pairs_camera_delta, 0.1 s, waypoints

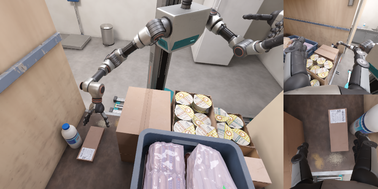R -289 185 932, -10 94 32, -99 -13 6, 126, tips 0 -73 145, 23 71 147, 0 71 147, -23 72 147. L 509 -308 622, -96 23 -18, -29 -70 65, 126, tips 0 76 145, 23 -74 147, 0 -74 147, -23 -74 147. Base. Camera 1502, 4 -69 -72

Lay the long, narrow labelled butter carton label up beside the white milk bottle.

R: position x=+8 y=-17 z=-11 rotation rx=+0.1 ry=+0.7 rz=+0.3 thumb thumb_x=+0 thumb_y=-1 thumb_z=+0 index index_x=+0 index_y=+1 index_z=+0 middle middle_x=+0 middle_y=+1 middle_z=+0 ring ring_x=+0 ring_y=+1 ring_z=+0 | L: position x=+0 y=+0 z=+0 | base forward=+0 left=-1 turn_left=+0.0
